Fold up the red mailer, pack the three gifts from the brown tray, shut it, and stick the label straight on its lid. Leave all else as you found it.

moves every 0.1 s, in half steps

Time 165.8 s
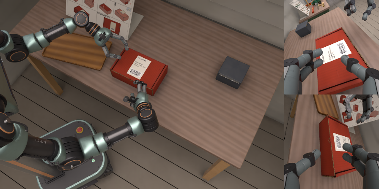C565 R475777383473553581543431559044t500469645i512530646m488530647e419737302 L459771432575550457435541435036t500527645i512474647m488475647e345740420

L467472556509498493500
L481482532505498495500
L490492515
L495496503502500500500
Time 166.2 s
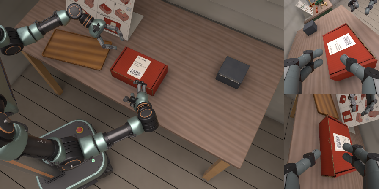C565 R475777383473553581542431559044t500469645i512530646m488530647e419737302 L454767441577549460438546437035t500526646i512474647m488475647e339739426

hold
hold
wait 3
R496498499
hold
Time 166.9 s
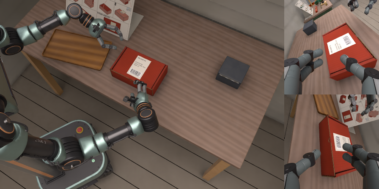C565 R475777383473553581542431559044t500469645i512530646m488530647e419737302 L454767441577550460437546437035t500526646i512474647m488475647e339739426

hold
R498498498
hold
hold
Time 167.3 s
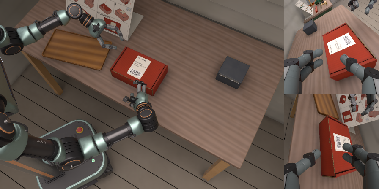C565 R475777382473553581543431559044t500469645i512530646m488530647e419737302 L454767441577550460437546437035t500526646i512474647m488475647e339739426

hold
hold
hold
hold
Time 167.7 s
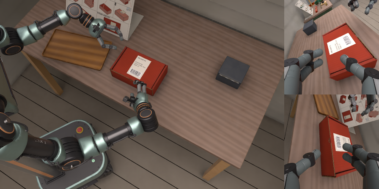C565 R475777382473553581543431559044t500469645i512530646m488530647e419737302 L454767441577550460437546437035t500526646i512474647m488475647e339739426

done
